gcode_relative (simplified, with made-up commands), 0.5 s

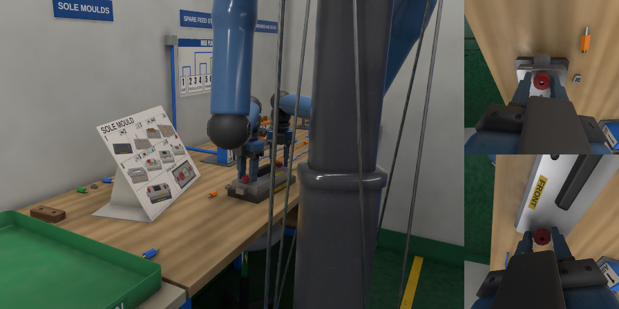R 461 51 70, 0 0 -100, 2 100 0, 40. L 298 173 72, 0 1 -100, 73 68 1, 40. Base. Camera -899 240 477, 96 -1 -27, -1 -100 1

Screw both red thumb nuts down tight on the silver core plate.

T1 G91 G1 X0.2 Y0.6 Z0.3 A0.0 B0.1 C14.3 S22.0
T2 G91 G1 X0.0 Y-0.7 Z0.8 A0.0 B-0.1 C14.5 S21.2
